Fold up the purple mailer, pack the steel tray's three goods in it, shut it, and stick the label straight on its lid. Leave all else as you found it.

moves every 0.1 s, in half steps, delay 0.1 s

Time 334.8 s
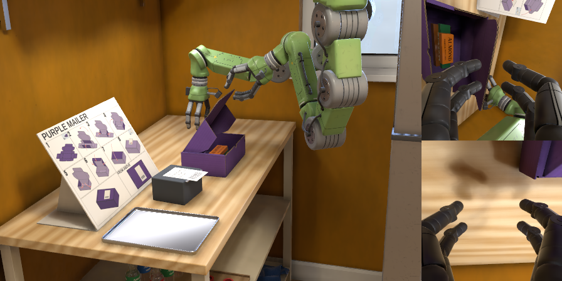C517 R479635737492600499467497406079t518452647i518547647m482547647r482453647e556576710 L512588679425561525441421515029t518522646i518477646m482477647r482523647e575606612

R473518385490500503500 L487518506
R477518386490500503500 L484528502
R482520391488500503500 L477534506
R492520411488500503500 L477532508
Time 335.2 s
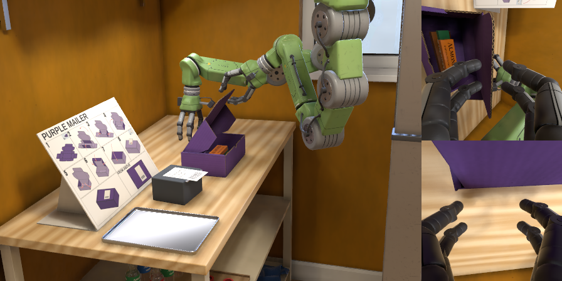C517 R473639712491599492467489406079t518452647i518547647m482547647r482453647e554579701 L508594681425561526442421521029t518522646i518477646m482477647r482523647e574607611

R503518437490500503500 L485524506
R507510467 L494512502
R507502488
R503500497498500501500
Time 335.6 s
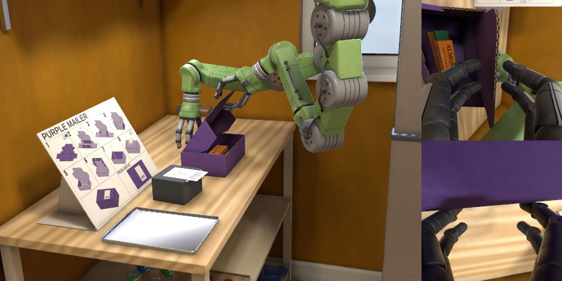C517 R474641704490599488467485407079t518452647i518547647m482547647r482453647e556581698 L505597682425561526442421520029t518522646i518477646m482477647r482523647e574608610

hold
hold
Lt500499500i500501500m500502500r500498500
Lt500496500i500504500m500505500r500495500
hold
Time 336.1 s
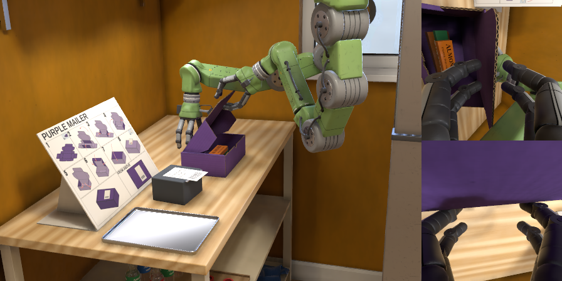C517 R474642704490599487467485407079t518452647i518547647m482547647r482453647e556582698 L505597681425561526442421520028t518522646i518478646m482478647r482522647e574608610

Lt500496500i500504500m500505500r500495500
Lt500496500i500504500m500505500r500495500
Lt500496500i500504500m500505500r500495500
Lt500496500i500504500m500505500r500495500
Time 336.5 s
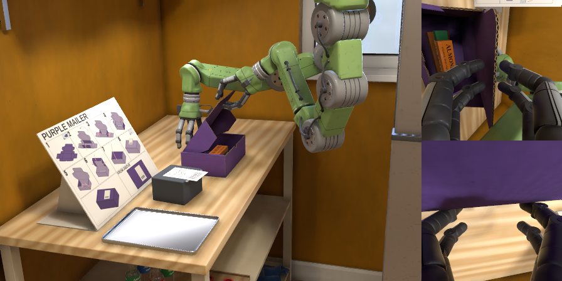C517 R474642704490599487467485407079t518452647i518547647m482547647r482453647e556582698 L505597681425561526442421520017t518516646i518483646m482484647r482516647e574608610

Lt500496500i500504500m500505500r500495500
Lt500496500i500504500m500505500r500495500
Lt500496500i500504500m500505500r500495500
Lt500496501i500504501m500501500r500495500
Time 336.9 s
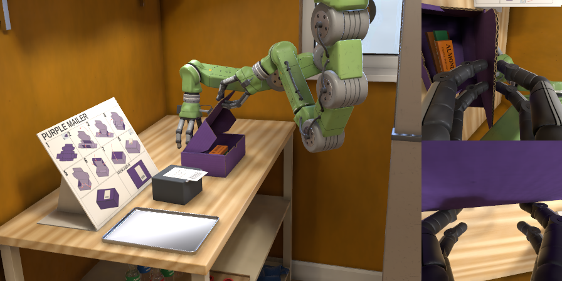C517 R474642704490599487467485407079t518452647i518547647m482547647r482453647e556582698 L505597681425561526442421520009t518512646i518487646m482489647r482511647e574608610

Lt500496501i500504501r500495500
Lt500495500i500505500r500496500
Lt500498499i500505498m500506498r500496498
Lt500489494i500518491m500520491r500483491
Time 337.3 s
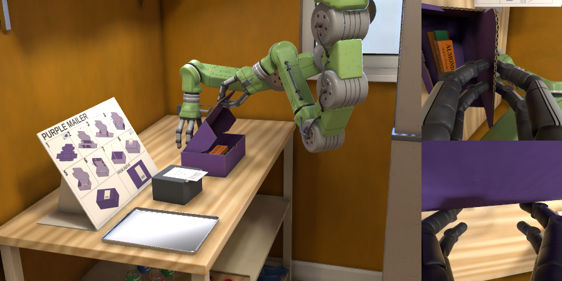C517 R474642704490599487467485407079t518452647i518547647m482547647r482453647e556582698 L505597681425561526442421520001t518507647i518490648m482489647r482506647e574608610

L500500500t500480487i500531480m500533480r500470480
L502500499501500502500t500475483i500537474m500538474r500463473
L509508495508500523500i500536475m500536475
L520520490517498547500t500476485i500535476r500464474
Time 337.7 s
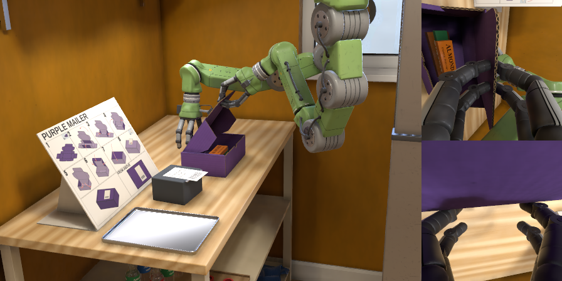C517 R474642704490599487467485407079t518452647i518547647m482547647r482453647e556582698 L506598681422556527447417519000t518505645i518493645m482492646r482505646e576609606

L530532488524498564500m500535476
L532542487525500570500i500534477
L528550490524502564500
R502498499 L521554494519502555500
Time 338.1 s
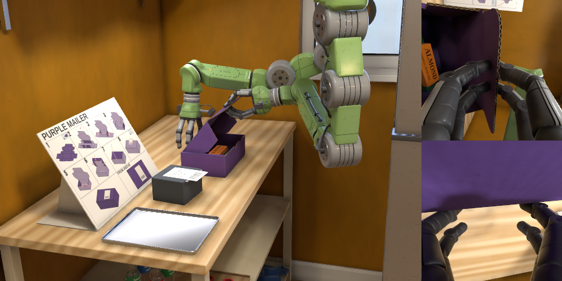C517 R474642704490599487467485407079t518452647i518547647m482547647r482453647e556582698 L511604679406511532490401503000t518506646i518493645m482493645r482505646e581612584

L512550499513504540500
Rt501500500i500501500 L502544501508502523500
Rt501500500 L491536505503500510500t500475484i500533478m500534478r500464474
L479526508
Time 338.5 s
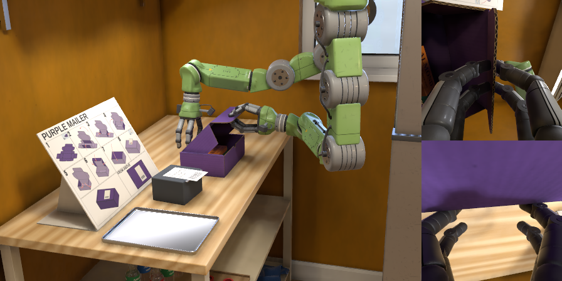C517 R474641704490599487467485407079t518452647i518547647m482547647r482453647e556581698 L513611679406490533510401496000t518505645i518493645m482493645r482505646e581612582

L474520509
Ri500502500 L477516508t500478486i500536476m500536476
L485512506i500537474m500537474r500466476
Ri500503500
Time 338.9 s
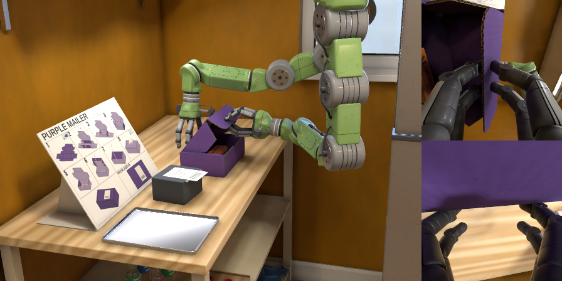C517 R473641704490599487467485407079t519452647i518547647m482547647r482453647e556581698 L509614680406488533511401496000t518504644i518491647m482491647r482505645e582613584

Ri500503499
hold
L496510501t500483491i500531480m500532480r500471482
R505496496504502499500i500504500 L498510501t500493497i500513494m500513494r500488495
R505490495508502498500t500501500i500504500 L500510500496498493500t500501500i500499500m500499500r500500501
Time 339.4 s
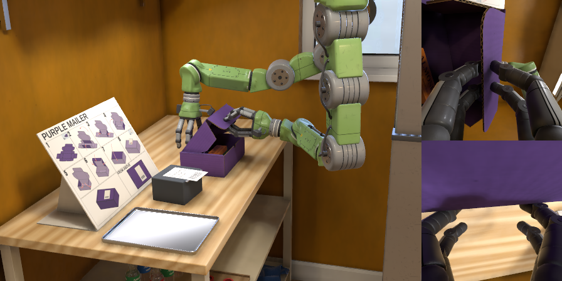C517 R473641704490599488467485407080t519452647i518547646m482547647r482453647e556581698 L509614680407488534511401496000t518504644i518491647m482491647r482505645e582613584

R505484495509500495500 L498512501495498491500r500501500
R505482495511500495500 L496512501495498489500t500501500i500499500m500499500r500502500
R505482495511502495500t500501499i500502499 L498514501494498487500t500501499i500499499m500499499r500501499
R503484495510500497500 L498516501493500483500t500504500i500495499m500495499r500505500
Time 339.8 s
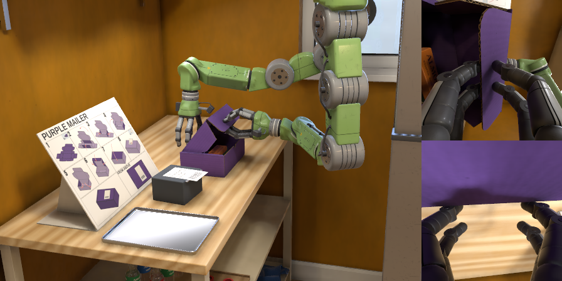C517 R474639704493600495466493406081t518452647i518549647m482547647r482453647e555580696 L508616681406494533506400498003t518507645i518488648m482488648r482509646e582613584

R503484495510500497500 L500516500492500477500t500513500i500489499m500489499r500511500
R503486497509500495500t501500500i500501500 L501514498491500474500t500517501i500487499m500488499r500514500
R507486496i500499500 L503514497488500472500t500516501i500492500m500492500r500513500
R513484494 L505514496488498470500t500511500i500497500m500497500r500508500
